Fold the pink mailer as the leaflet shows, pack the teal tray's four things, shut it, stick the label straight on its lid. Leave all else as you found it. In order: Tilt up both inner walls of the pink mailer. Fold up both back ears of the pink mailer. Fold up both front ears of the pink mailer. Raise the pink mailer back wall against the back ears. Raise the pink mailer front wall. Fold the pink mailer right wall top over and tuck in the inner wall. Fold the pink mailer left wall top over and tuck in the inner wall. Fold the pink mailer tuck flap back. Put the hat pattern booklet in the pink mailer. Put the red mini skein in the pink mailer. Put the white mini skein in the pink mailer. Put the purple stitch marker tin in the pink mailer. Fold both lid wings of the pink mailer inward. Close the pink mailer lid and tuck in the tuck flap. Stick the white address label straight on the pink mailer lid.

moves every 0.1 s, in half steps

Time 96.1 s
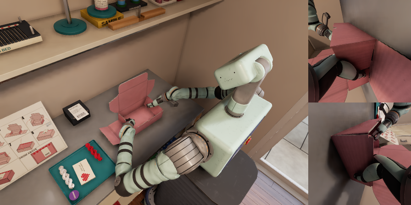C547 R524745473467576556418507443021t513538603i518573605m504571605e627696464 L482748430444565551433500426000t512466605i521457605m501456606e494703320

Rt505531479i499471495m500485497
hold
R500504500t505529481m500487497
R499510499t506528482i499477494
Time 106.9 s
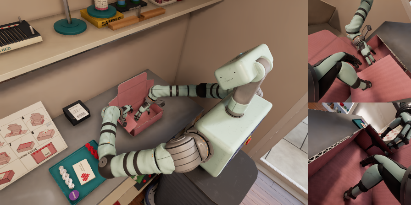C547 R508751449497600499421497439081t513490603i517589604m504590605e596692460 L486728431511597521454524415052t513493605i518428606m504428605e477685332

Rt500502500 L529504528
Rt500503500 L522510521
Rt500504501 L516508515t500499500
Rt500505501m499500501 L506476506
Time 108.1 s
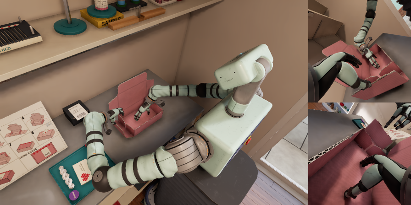C547 R508751449498600499421497439081t513492603i517589604m503590606e596692460 L472716412521593530447537424052t513493605i518428606m504428605e475681316

Rm499500501 L432526435510512493500
L453556454510512493500
L473576476510510493500
Rm499500500 L490554490506506497500
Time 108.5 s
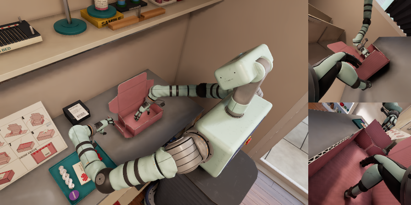C547 R508751449498600499421497439081t513493603i517589604m503590606e596692460 L462725403529589535443545431052t513493605i518428606m504428605e478685319

Rt501502500
L500500500
hold
hold
hold
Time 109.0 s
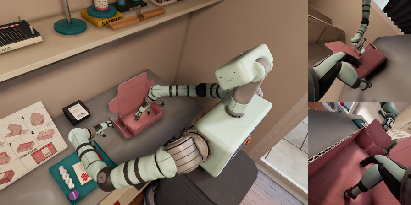C547 R508751449498600499421498439081t513492603i517589604m503590605e596691460 L461729402530588536443547433052t513493605i518428606m504428605e479686319

hold
hold
hold
Rm499499502
hold
hold
hold
hold
hold
hold
hold
hold
Rm499500501
hold
hold
hold
hold
hold
hold
hold
hold
hold
hold
hold
Rt501502501
hold
hold
hold
hold
Rt501502500
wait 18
Rm499500502
hold
hold
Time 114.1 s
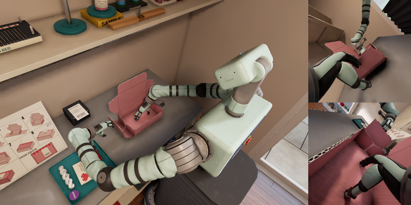C547 R508751449498600499421498439081t513493603i517589604m503590606e596692460 L461729402530588536443547433052t513493605i518428606m504428605e478686319

hold
hold
Rm499500501
hold
hold
hold
Rm499500500
hold
hold
Rm499501501
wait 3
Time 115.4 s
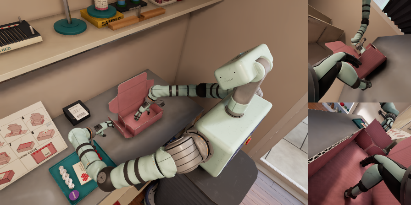C547 R508751449498600499421498439081t513493603i517589604m503590605e596691460 L461729402530588536443547433052t513493605i518428606m504428605e478686319

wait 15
L501500501
Rm499501502 L511510511t500496500i500504500m500505500
L522522521500498500500
L526528525t500496500i500504500m500505500
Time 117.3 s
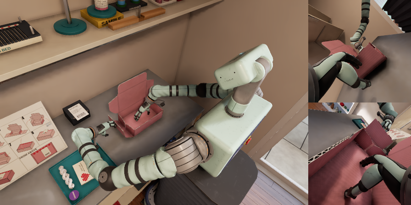C547 R508751449498600499421498439081t513493603i517589604m503590606e596692460 L464733405530588536443547432046t513490605i518431606m504432605e480688321

L527524526500498500500t500496500i500504500m500503500
L532506531t500491499i500506499m500503499
L536484535500498500500t501477495i499515497m500507498
L539474538t503468491i499521495m500511498e497498503
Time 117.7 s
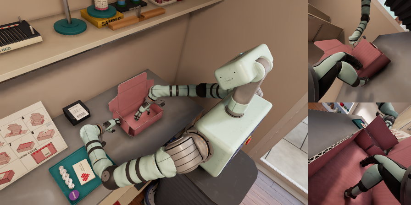C547 R508751449498600499421497439081t513493603i517589604m503590606e596692460 L471734411529588536444547432031t513481604i518438605m504437604e482691323

Rm499501500 L540476536t500505501i500496501m500498502
L537486536t499516503m500493502
L536498535m500489502
L534504533
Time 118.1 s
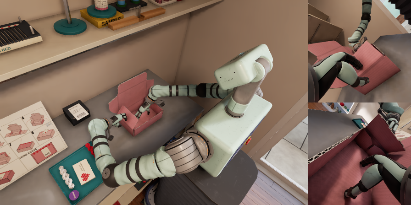C547 R508751449498600499421498439081t513493603i517589604m503590605e596692460 L480731420529588536444547431037t513484604i518436605m504434606e482691325

L534506533i500496500m500499500
L529510528497500503500m500502500
L523516522492500509500
L516518518488498519500
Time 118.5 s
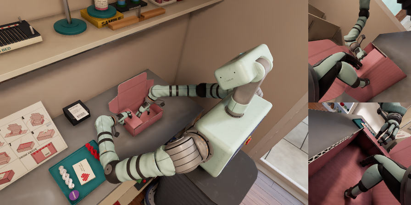C547 R508751449498600499421498439081t513493603i517589604m503590605e596692460 L485734425525591533442541430040t512487604i518434605m504435605e483693329

L507518515489494526500i501500500
L503516511492494528500i500501500
L502514507495494528500
L500514506496494530500
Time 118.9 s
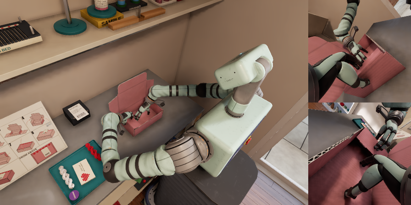C547 R508751449498600499421498439081t513493603i517589604m503590605e596691460 L486738428503596528439524425040t512487604i518434605m504434605e482691329

Rm499500501 L500512506498494528500
Rt500502500 L497512506499496530500
L496516504502498532500i500501500
L496516504503498534500
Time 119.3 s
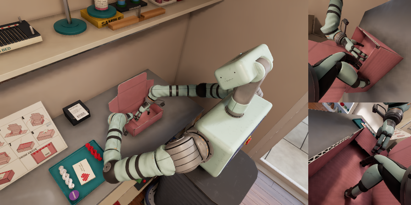C547 R508751449498600499421498439081t513493603i517589604m503590605e596691460 L484741429480594529437510423040t512487604i518434605m504435606e482691329

L496516504503496531500
L494516503505498530500
L493514502506500528500
L492516500506500525500
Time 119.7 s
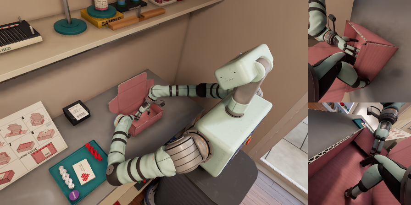C547 R509751449498600499421498439081t513493603i517589604m503590605e596691460 L483744429460586532437499423040t513487604i518434605m504435606e485694327

L492514500505500524500i500502500
Rm500499502 L482506496507498524500
L476500493507498521500
L482498496506498514500
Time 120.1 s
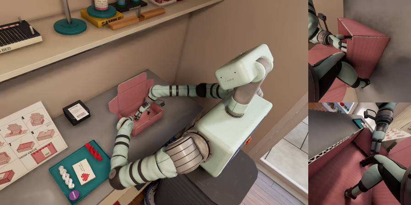C547 R508751449498600499421498439081t513494603i517589604m503591605e596692460 L479745429447577536438493422042t512487604i518431605m504434606e488698325

L489498497i500505500
Rm500498501
Li500507499m500502499
Rm500497501 L494500497i499508499
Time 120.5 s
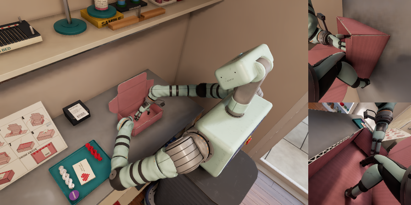C547 R509751449498600499421498439081t513494603i517589604m503591605e596691460 L479745429446576536438493422042t512487604i518431606m504433606e488698324

hold
Rt501501501 Li499509499
Lt500499500i499505500m500501500
Rm500496502 Lt500495500i500501500m499500500
Lm499500500
Li500501500m500501500
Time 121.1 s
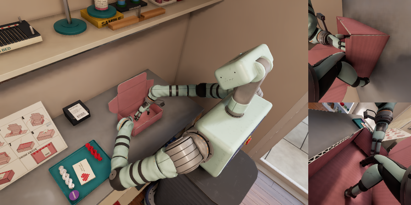C547 R508751449498600499421498439081t513494603i517589604m503590605e596691460 L479745429446576536438493422040t513484604i518430605m503433605e488698324

Rt501501500 Lt500496500i500501500m501500500
Li500501500
Rm500496501 Lt500497500i500501500
Lt500497500i500501500
Lt500497500
Lt500497500i499501500
Lt500497500m500501500
Rm500496502 Lt500497500
Lt500497500i500501500
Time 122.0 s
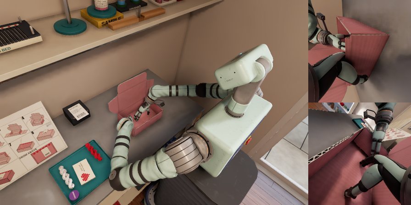C547 R508751449498600499421498439081t513493603i517589604m503590605e596691460 L478745429446576536438493422033t513476604i517428605m504431605e488698324

Rm500495502 Lm500501500
Lt500498500
Lt500498500i500501500
Lt500497500
Lm500501500
Lt500497500
hold
Lt499497500
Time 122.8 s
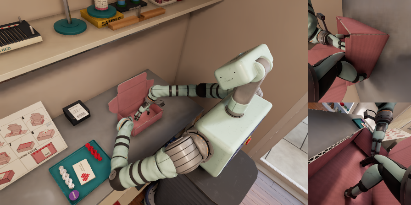C547 R508751449498600499421498439081t513493603i517589604m503590605e596691460 L478745429446576536438493422028t513470604i518428605m504431605e488698324

hold
Lt500497500
Lt500497500
Rm500494502 Lt500497500
Lt500499499i500503500
Lt502485493i500513499m500507499
Lt504472484i499523497m500512497
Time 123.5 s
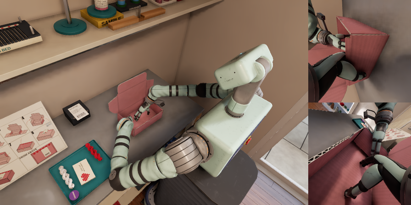C547 R508751449498600499421498439081t513493603i517589604m503590605e596691460 L478745429446576536438493422024t513466604i518429605m504431605e488698324

Lt505467479i499528495m500515496
L500502500i499525495
Rt500502500 L500508500t506469480m500512497
L501512501t506470481i500521494m500511497
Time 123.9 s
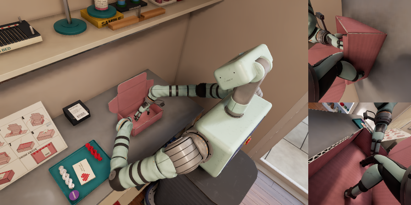C547 R508751449498600499421498439081t513493603i517589604m503590605e596692460 L477746428446576536438493422012t511461602i517436605m503437604e488698324

L503514503
L503518503t508472482
L504522504499500499500
L504524504
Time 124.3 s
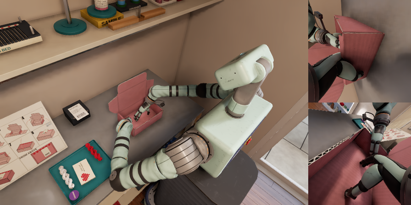C547 R508751449498600499421498439081t513494603i517589604m503590605e596692460 L477747428446576536439493421007t510460601i518441604m503440603e489699324

L504526501t508472482
L503528503m501505499
Rt501501500m502495502 Lt509471481
Li499511497m500503499
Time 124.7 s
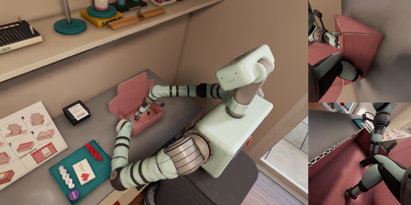C547 R508751449498600499421498439081t512494603i517589604m502590605e596692460 L478748428446577534439493421004t507461602i518446603m504444603e489699325

Rt502501500
hold
Rm503494502 L500526503
hold
hold
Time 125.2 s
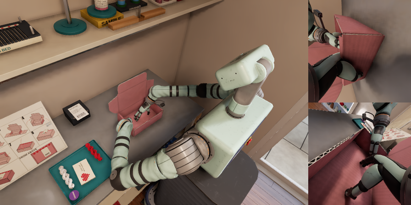C547 R508751449498600499421498439081t513494603i517589604m503590605e596692460 L478748428447578534439493421004t507461602i517446603m503444603e489699325

Rt502500501m503494502
hold
Rm503494502 L500526503500504506500
L500528503499504507500
L500530503497504509500
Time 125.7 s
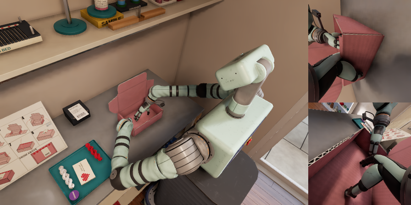C547 R508751449498600500421498439081t513494603i517589604m503590606e596692460 L478748428446577533439491421004t507461602i517446604m503444603e489699326

Rm503495502 L500532503496502510500
L499532501496502510500
Rm504494501
hold
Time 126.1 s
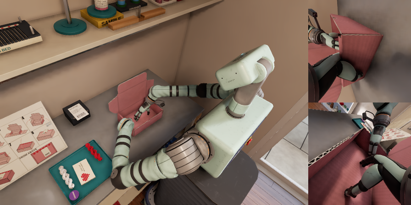C547 R508751449498600500420498439081t514494603i517589604m503590606e596692460 L478748428444577531440487421004t506461602i516445604m503444602e489699327

Rm504494501 L499530501
hold
hold
hold
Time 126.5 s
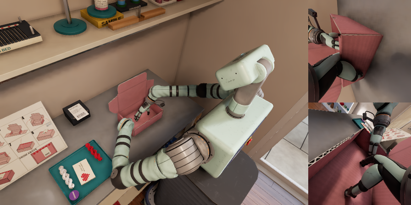C547 R508751449498600500421498439081t513494603i517589604m505589605e596692460 L478748428444577531440487421004t506461602i516445604m503444602e489699327

Rm501496502
Rm500496502
Lt510475485i501508497m500501500
Rm499497501 L499528501504504501500t509480490i501504499m500499501
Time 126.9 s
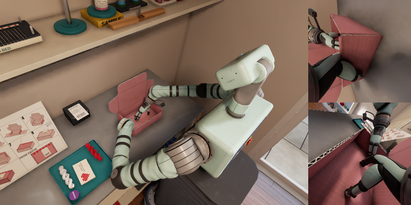C547 R509751449498600499421498439081t514494603i517589604m505589605e596692460 L478749428444577531439488421004t506461602i517445603m503443603e489699327

L499526501507504498500t509484492i501501500m500498501
L500526503510502498500t508486494i500499500m500497501
L499524504508502500500t508487495i500498501m500497501
Rm499497502 Lt508488496i500497501m500497501
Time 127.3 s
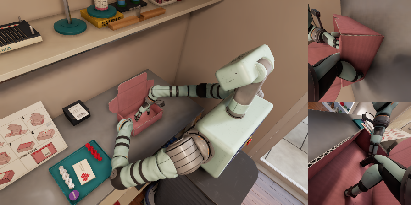C547 R509751449498600500421498439081t513494603i517589604m505589605e596692460 L478749428447578533439492421009t507464603i517444604m503440604e489699326

Rm499498502 Lt507488496i500497501
Rm498498502 Lt507488496
Lt506489496i500498500m500499500
Rt501500499m498498501
L496524501506502506500
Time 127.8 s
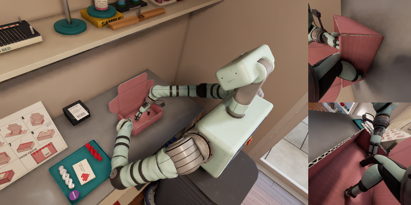C547 R509751449498600499421498439081t514494603i517589604m504589606e596692460 L478749428447578533439492421012t508465603i517441605m503439604e488698326

Lt506489496i500499500
Rm498498501 Lt506490496
L500522503t505498499i500498500m500499500
L501520504t505511501i500497501m500498501
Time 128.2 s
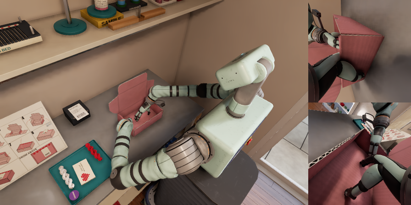C547 R509751449498600499421498439081t514494602i517589604m504589605e596692460 L478749428447578533439493421014t509466603i517440605m503438604e489698326

L502516507t504519501i501496501
L502510507t503519501m500498501
Rm497499501 L500500506t501517500
L499490504t501512499
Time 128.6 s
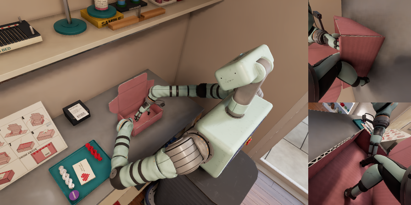C547 R509751449498600499421498438081t514493602i517589604m504589605e596692460 L479749429448578535438493422036t513485605i518436606m503436605e488698326

L497480503
L497476500
Rm496500501 L499484499t500499500
Lt499495501
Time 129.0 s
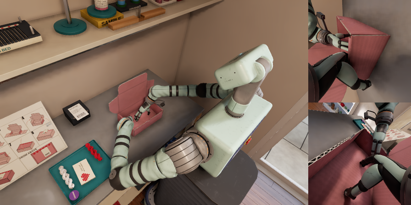C547 R509751449498600499421498438081t515494602i517589604m505589605e596692460 L479745429446576536438493422043t513492604i518436606m503436605e488698325

Rt499501501 Lt499494501
Rm495500502
Rt499501500
hold
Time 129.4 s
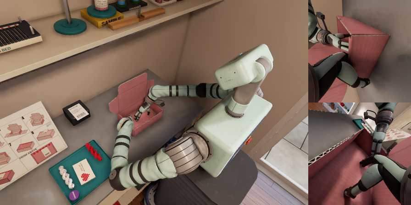C547 R508751449498600499421498439081t515494603i517589604m503590605e596692460 L478745429446576536438493421037t513486605i518436606m503436605e488698325

Rt498501500 L497500500
R503512503m498498501 L496502501
hold
Rm500497501
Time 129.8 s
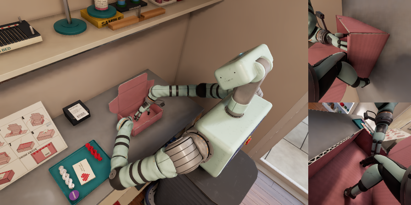C547 R508751449498600499421498439081t515494603i517589604m501592605e596692460 L478745429446576536438493422037t513486605i518436606m503436605e488698325

Rt497501500
Rm501496501
hold
Rm502495501
Rm502495502
Rt496501500
Rm502494502
Rm502494502
Rm503493502
Rt496501500
hold
Rm503492502
hold
Rm503491502
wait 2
Rt496502500m503491502
Rm503490502
hold
Rm504490503
Rm504489503
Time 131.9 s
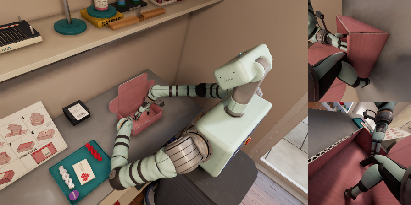C547 R508751449498600499420498440081t513494603i517589604m503591605e596691460 L478745429446576536438493421037t513486605i518436606m503436605e488698325

hold
Rt498501500
Rm503489502
hold
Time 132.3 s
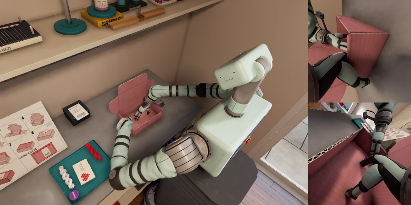C547 R508751449498600499421498439081t511494603i517589604m506588605e596692460 L478745429446576536438493421037t513486605i518436606m503436605e488698325

Rt500501500m501491502
hold
Rt501500500
Rt502500500m500493502
Rm499493502
Rm499494502
Rt502500501
Rt503500501m499494502
Rm498495501
hold
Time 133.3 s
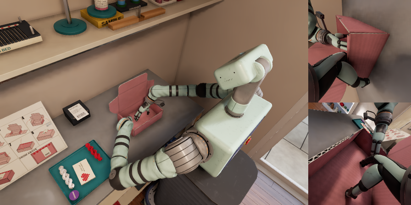C547 R508751449498600499421498439081t512494603i517589604m505588606e596692460 L478745429446576536438493421037t513486605i518436606m503436605e488698325

Rt504500500m498496501
hold
Rm498497502
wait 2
Rm497497502
Rm497498502
hold
